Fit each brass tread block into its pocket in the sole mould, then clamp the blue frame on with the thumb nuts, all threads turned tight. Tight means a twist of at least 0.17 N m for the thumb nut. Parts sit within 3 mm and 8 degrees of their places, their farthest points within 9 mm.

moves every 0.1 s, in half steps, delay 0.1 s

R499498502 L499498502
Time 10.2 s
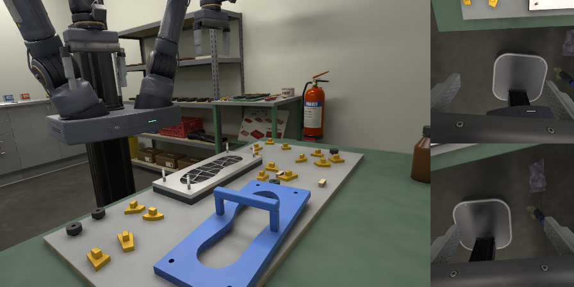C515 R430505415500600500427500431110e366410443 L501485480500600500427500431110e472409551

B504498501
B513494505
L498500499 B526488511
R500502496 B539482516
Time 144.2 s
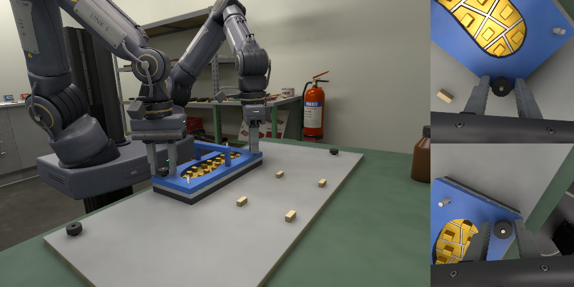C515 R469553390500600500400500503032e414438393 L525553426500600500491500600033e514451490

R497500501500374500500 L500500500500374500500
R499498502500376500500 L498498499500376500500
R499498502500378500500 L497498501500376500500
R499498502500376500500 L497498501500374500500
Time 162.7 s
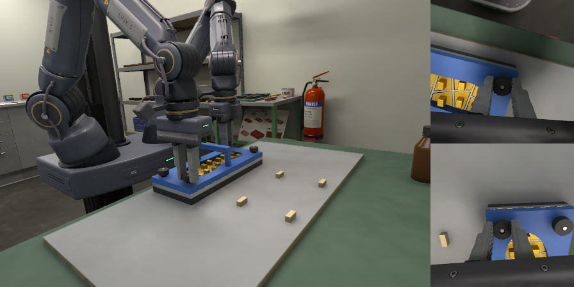C515 R484552378500600500427500568022e434441408 L507552440500600500558500581023e508445501

R499500502498590499500 L498502499500592500500
R499500502500554500500 L498502499500556500500
R499500502500520500500 L498502499500522500500
hold
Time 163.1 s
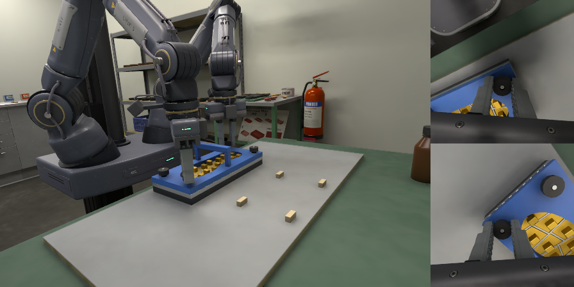C515 R484552378500600500480500598022e438442414 L507553440500600500595500532023e512448503

hold
L497498501
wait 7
R499500502500498500510 L497498501500500500510
hold
hold
hold
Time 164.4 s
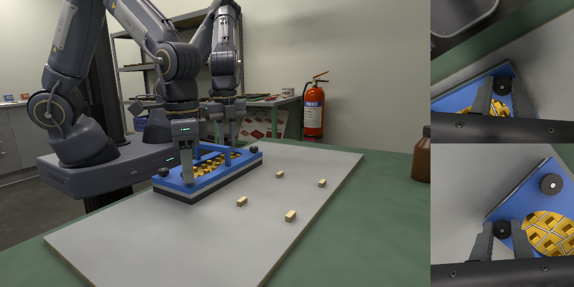C515 R484552378500600500482500598022e438442415 L507553440500600500595500530023e512448503

hold
R498500499500478500500 L500500500500480500500
R497500501500446500500 L500502500500446500500
R497498501500412500500 L497502501500412500500
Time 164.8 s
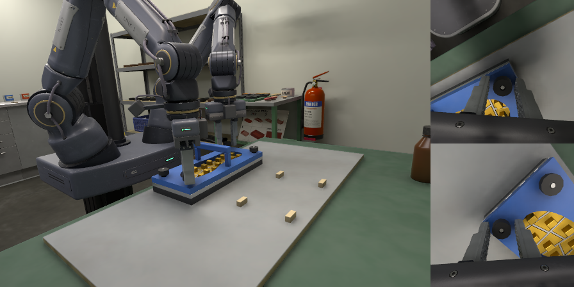C515 R484553378500600500477500597032e438442414 L507552440500600500594500534033e511448503

R497498501500390500500 L496500500500390500500
R498498499501380498500 L497498501500380500500
R498500499501376498500 L500498500500376500500
R498500499500378500500 L500498500500378500500
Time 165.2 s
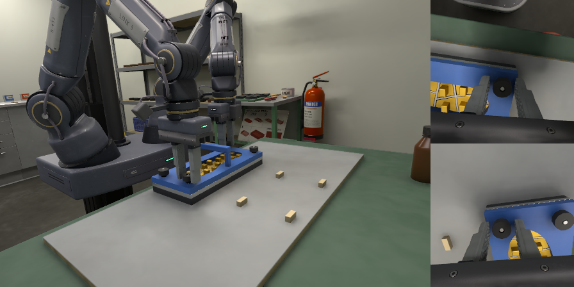C515 R484553378500600500418500558032e434441407 L507553440500600500548500588033e507445501

R499498502498376499500 L498498499500376500500
R499498502500378500500 L497500501500376500500
R497498501500376500500 L497500501500374500500
R498500499500376500500 L499500502500376500500
